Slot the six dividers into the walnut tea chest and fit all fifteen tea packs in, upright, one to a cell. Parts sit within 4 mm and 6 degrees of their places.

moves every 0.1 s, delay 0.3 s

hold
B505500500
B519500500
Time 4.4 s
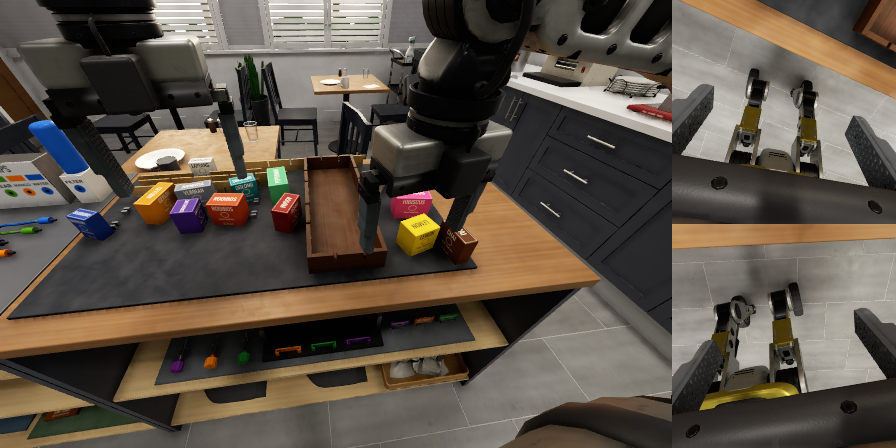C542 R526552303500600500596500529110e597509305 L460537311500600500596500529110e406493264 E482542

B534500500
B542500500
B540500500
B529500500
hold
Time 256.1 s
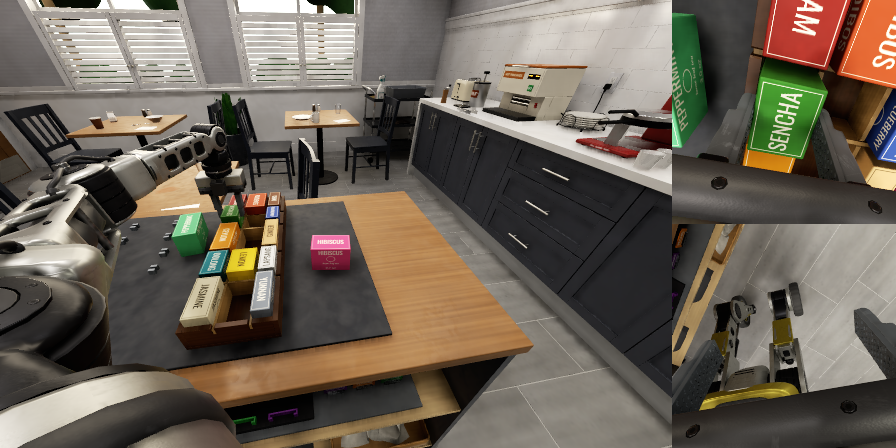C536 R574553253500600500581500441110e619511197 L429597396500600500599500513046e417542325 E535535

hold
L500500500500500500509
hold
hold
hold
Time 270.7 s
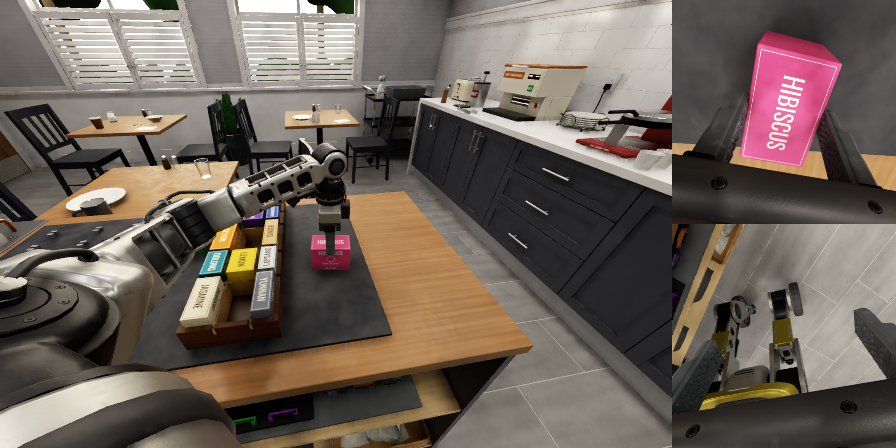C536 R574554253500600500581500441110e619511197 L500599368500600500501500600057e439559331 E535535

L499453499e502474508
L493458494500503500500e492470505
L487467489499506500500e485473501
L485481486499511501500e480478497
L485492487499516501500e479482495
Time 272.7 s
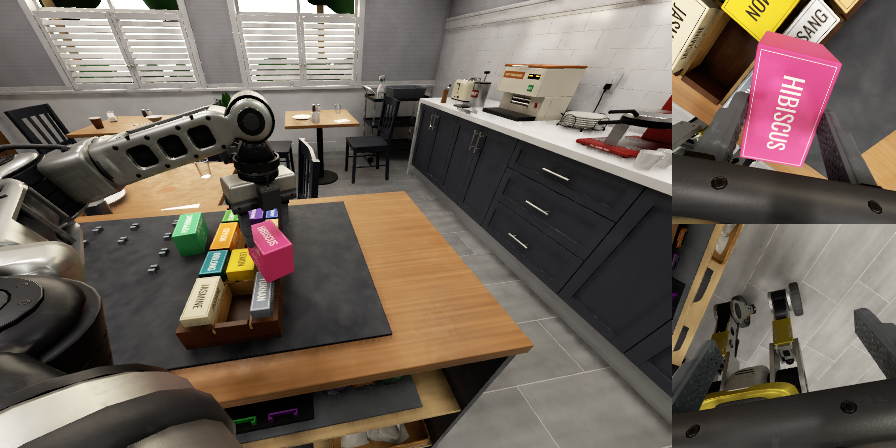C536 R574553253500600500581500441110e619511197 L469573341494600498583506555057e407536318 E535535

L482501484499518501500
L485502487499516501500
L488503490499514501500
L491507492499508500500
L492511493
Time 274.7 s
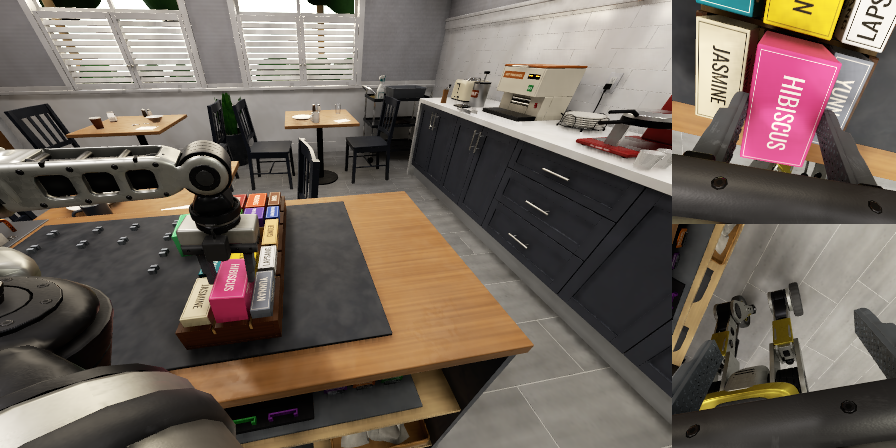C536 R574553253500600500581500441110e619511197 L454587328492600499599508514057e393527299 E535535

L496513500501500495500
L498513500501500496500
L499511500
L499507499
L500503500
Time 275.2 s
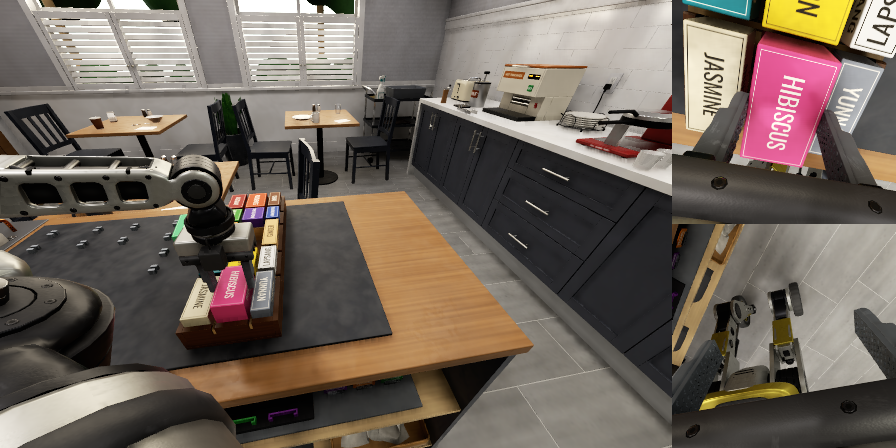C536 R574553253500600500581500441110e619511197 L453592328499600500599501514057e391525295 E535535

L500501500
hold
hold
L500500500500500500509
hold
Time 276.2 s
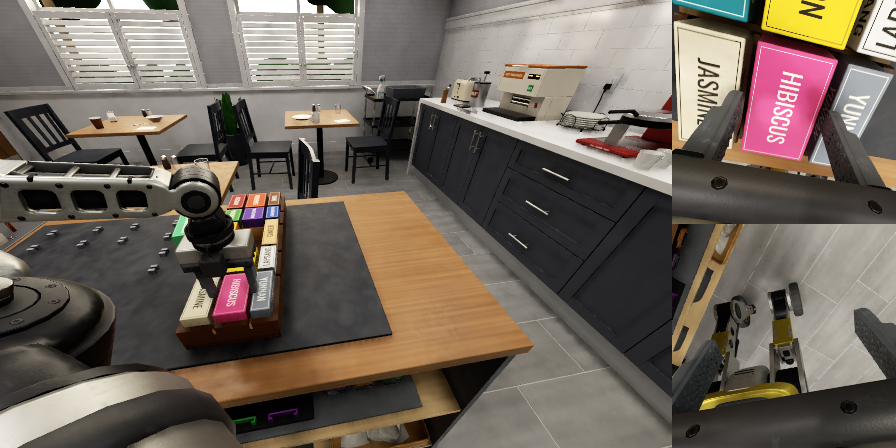C536 R574553253500600500581500441110e619511197 L453595328500600500599500514066e391524294 E535535

L475485527500498500500
L468494534500497500500
L464500537500496500500e499504499
L463502538500497500504e501505504
L464501539500497500500e503505509
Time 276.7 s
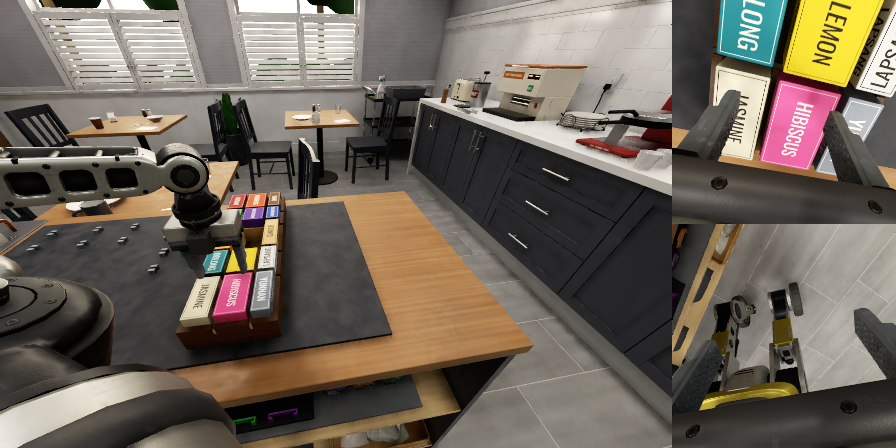C536 R574553253500600500581500441110e619511197 L445589337500600500599500516070e390523292 E535535

L465501538500497500500
L465502538501497500500
L464502538501497501500
L464501539500497501500
L465501539500497501503
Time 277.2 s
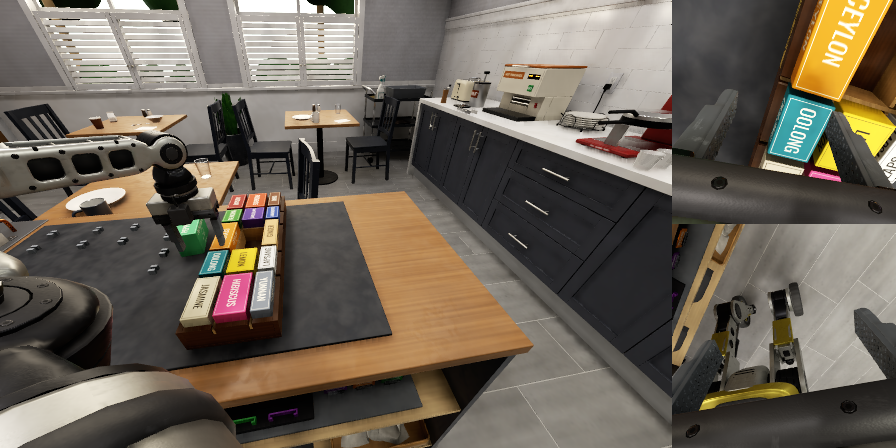C536 R574554253500600500581500441110e619511197 L425590358501600499598499522074e391525294 E535535

L467502536501497501500
L470502532501497500500
L476501526
L484501519501499501500
L492500510501499501500
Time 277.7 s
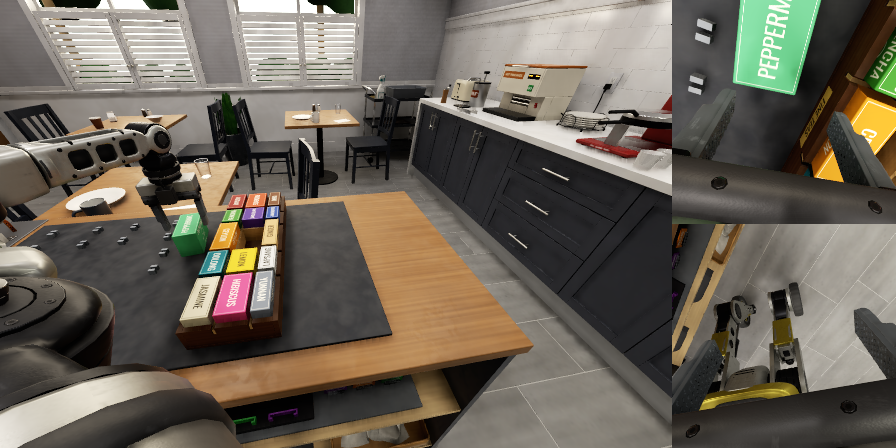C536 R574554253500600500581500441110e619511197 L407591378501600499596500527077e396530306 E535535

L497500503
hold
hold
hold
L500500501500501500500
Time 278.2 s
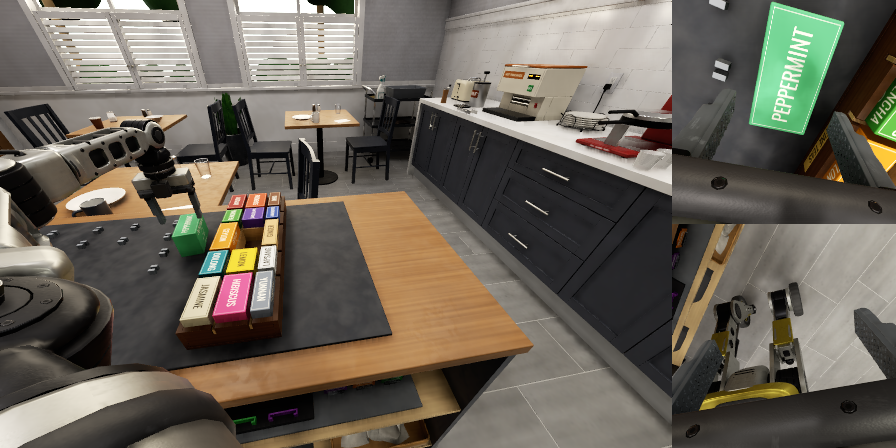C536 R574554253500600500581500441110e619511197 L401591385500600500596499529077e402535313 E535535

hold
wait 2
L499510507500500500497
L497519513
L497521511500500501497
L498516505500500501500
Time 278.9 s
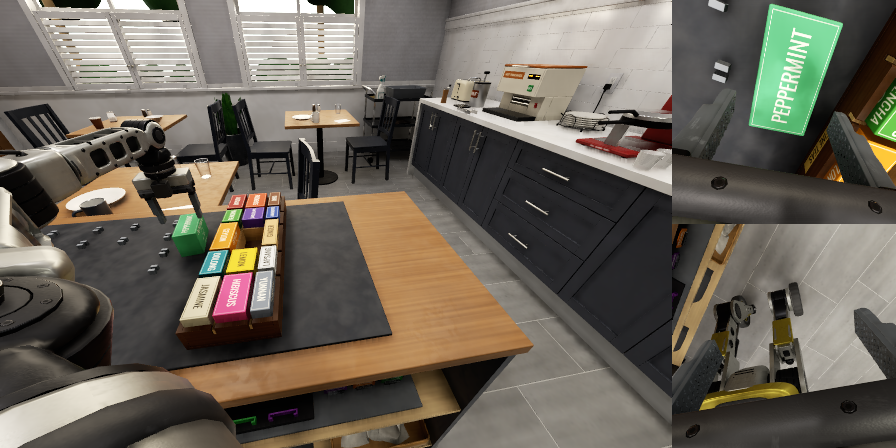C536 R574554253500600500581500441110e619511197 L400591386500600500596499528075e402535313 E535535

L499508501500500500497
hold
hold
L500500499500500500497
L500500499
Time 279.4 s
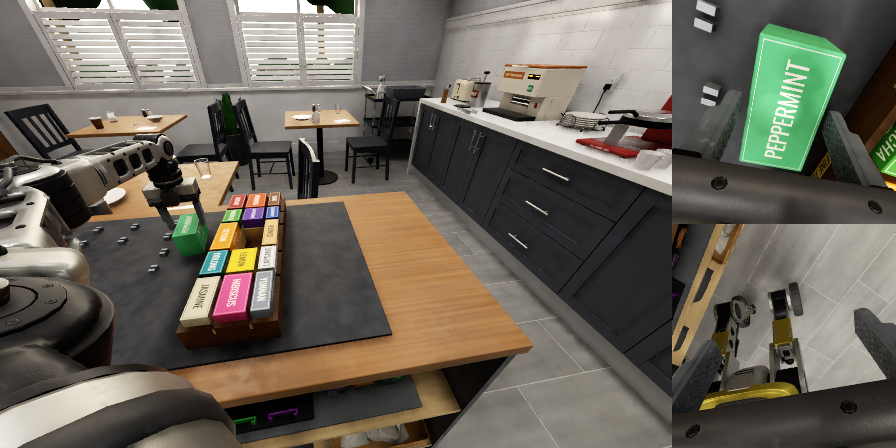C536 R574554253500600500581500441110e619511197 L399599389500600500596500528068e407539318 E535535

L500500500500500500497
hold
L501500500500500500497
hold
L500500500500500500497
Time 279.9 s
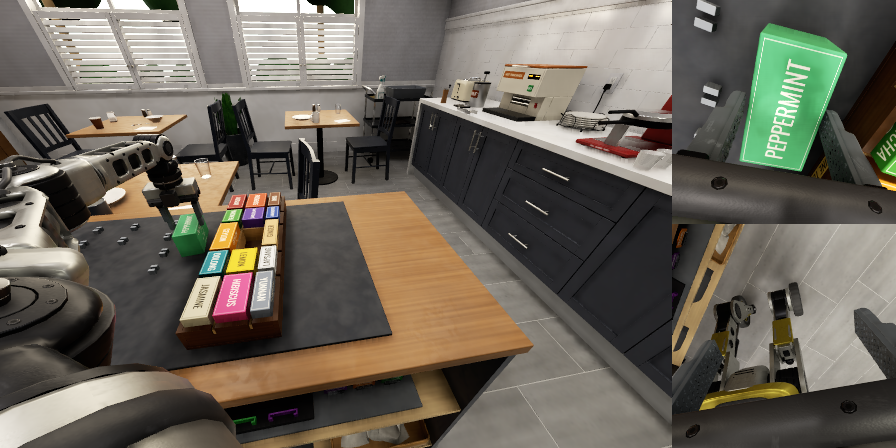C536 R574554253500600500581500441110e619511197 L399599389500600500596500528062e407539317 E535535

hold
L500500500500500500497
hold
L500498500
L500488500
L500475500
L500463500
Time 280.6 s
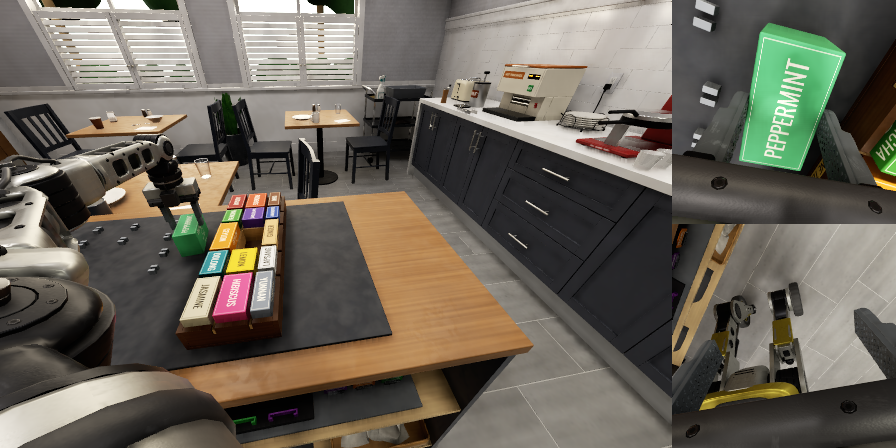C536 R574554253500600500581500441110e619511197 L400599389500600500596500528057e407539317 E535535

L501457500
L508457498
L518462495500501500500
L532475491501503499500
L543489487502505498500
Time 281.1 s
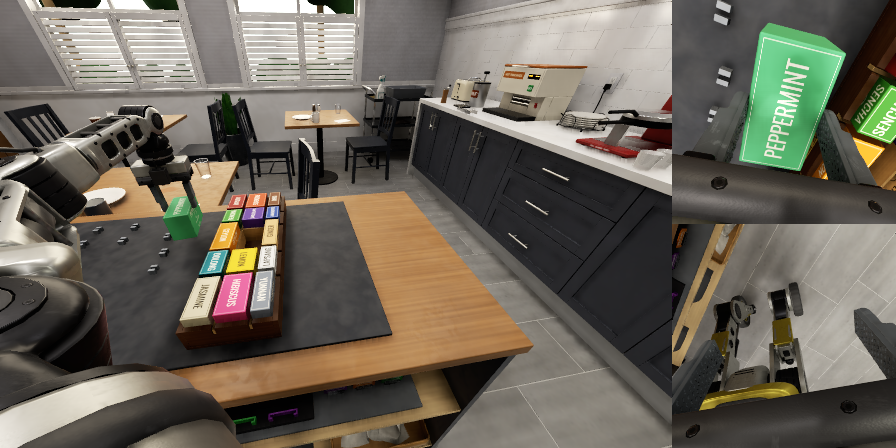C536 R574554253500600500581500441110e619511197 L400582389500600500596500528057e406536317 E535535

L548497486502505497500
L549500486502505497500
L549501486502505497500
L548501486501504497500
L544502487501504497500
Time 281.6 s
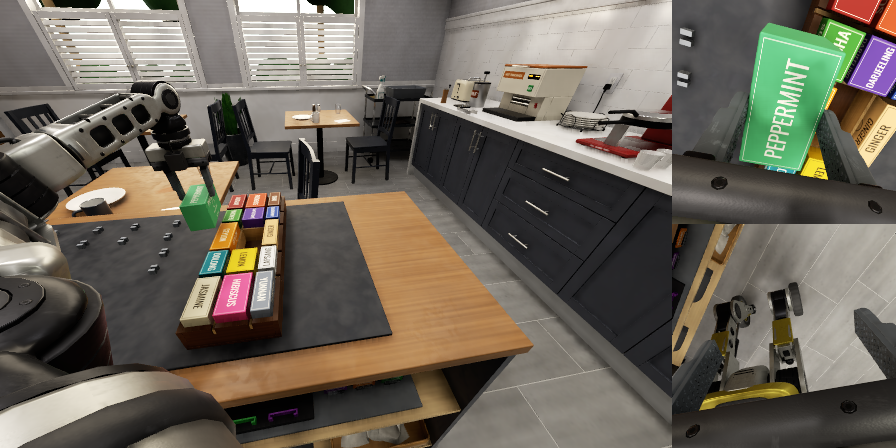C536 R574554253500600500581500441110e619511197 L420573383503600503598496522057e402533313 E535535

L538504489501504497500
L525507492501503498500
L514509496
L506507499
hold
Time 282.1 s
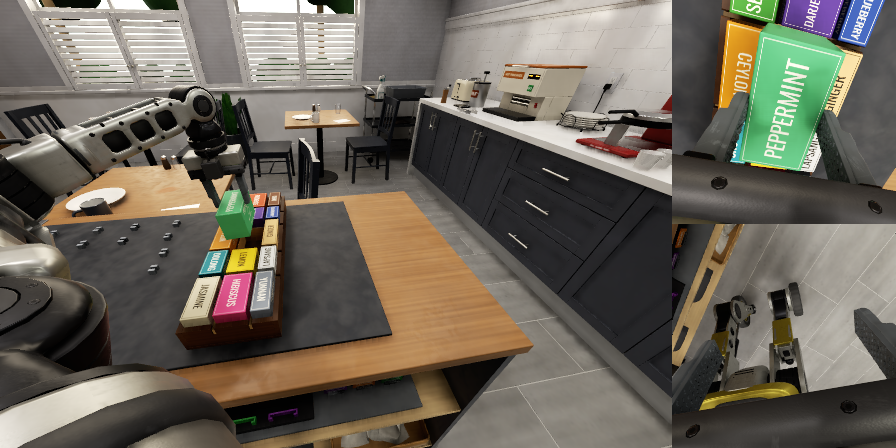C536 R574554253500600500581500441110e619511197 L443574376508600505599492514057e402533312 E535535

hold
hold
L500514499
L500527498
L500523499
L500511500500499500500
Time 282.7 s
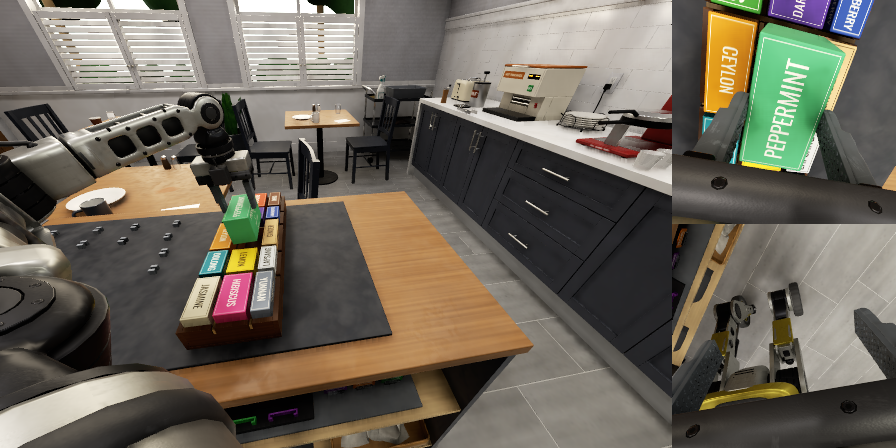C536 R574554253500600500581500441110e619511197 L446577375508600506599491513057e402534313 E535535

L499504499
L498501498
L499503499
L501506500499500501500
L503509501497500503500
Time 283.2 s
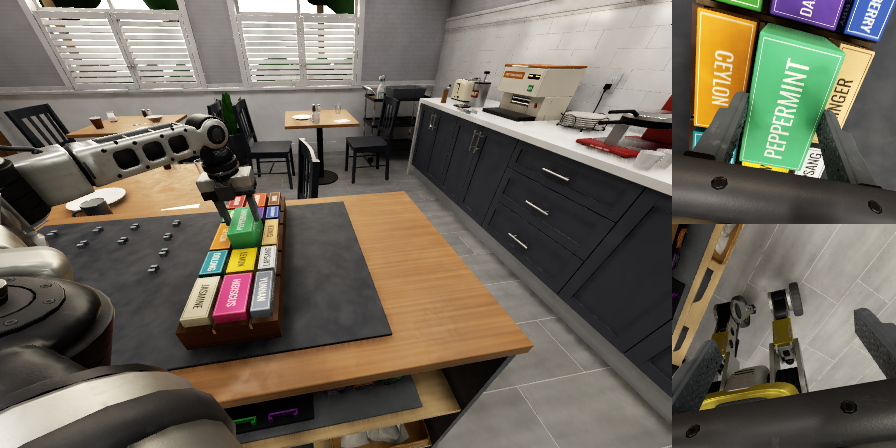C536 R574554253500600500581500441110e619511197 L445586375508600505599492514057e401534312 E535535

L503512502496500505500
L503514503497500505500
L502514502498500504500
L501511500
L500507500
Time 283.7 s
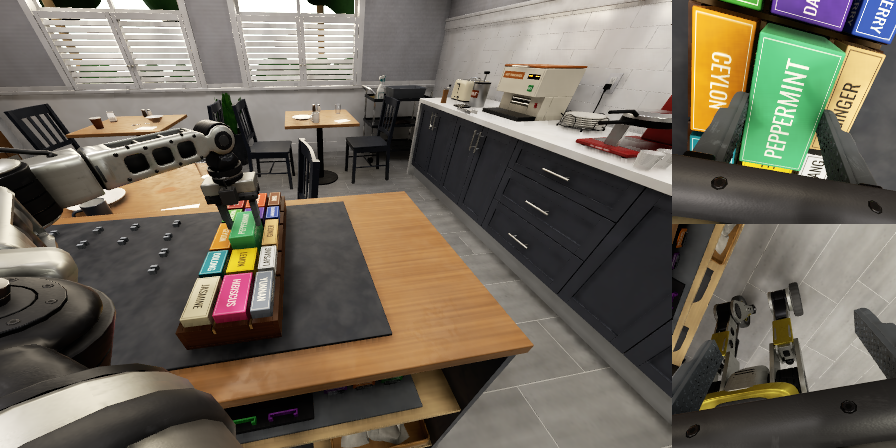C536 R574554253500600500581500441110e619511197 L446590375504600502599496514057e403536314 E535535

hold
hold
hold
L500500500500500500509
hold
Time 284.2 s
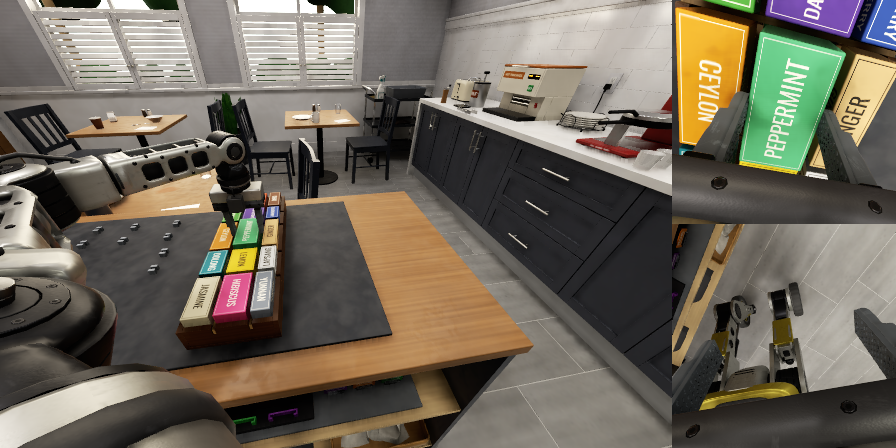C536 R574554253500600500581500441110e619511197 L447595375500600500599500514057e405538316 E535535

hold
hold
L501491499500500500506
L502474496
L503462491500500500538
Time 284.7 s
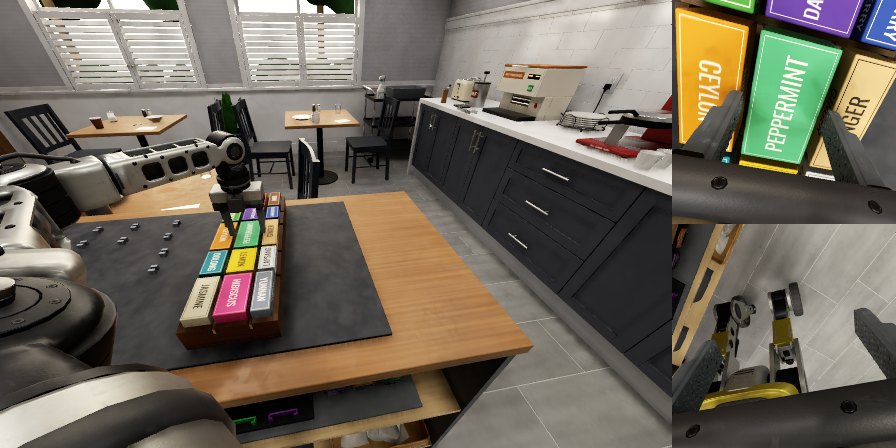C536 R574554253500600500581500441110e619511197 L447595375500600500599500514066e405538316 E535535

L505460486
L505465486
L504472489
L503483493
L501493497
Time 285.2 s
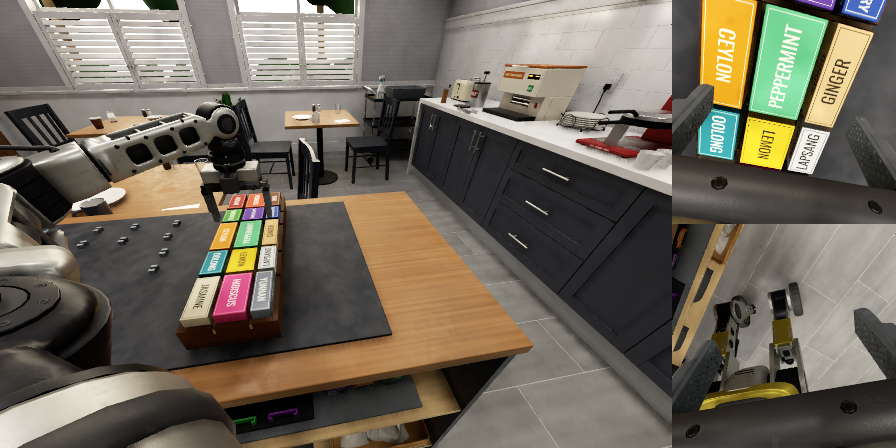C536 R574554253500600500581500441110e619511197 L448579371500600501599500514110e404535315 E535535

L500499499
hold
hold
hold
hold
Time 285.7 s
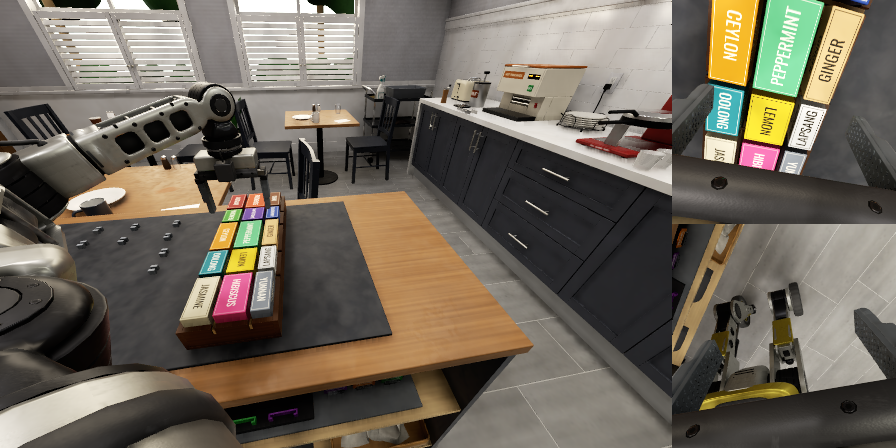C536 R574554253500600500581500441110e619511197 L449573368500600500599500514110e404534315 E535535

hold
hold
hold
hold
hold
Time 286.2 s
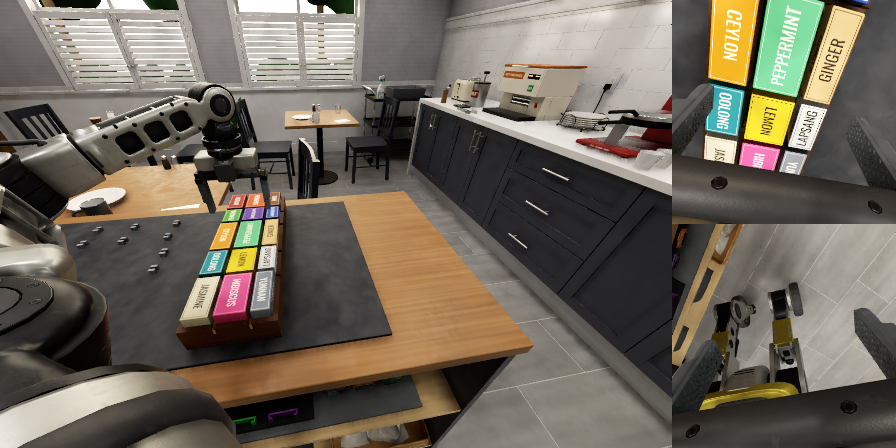C536 R574554253500600500581500441110e619511197 L449573368500600500599500514110e404534315 E535535

done
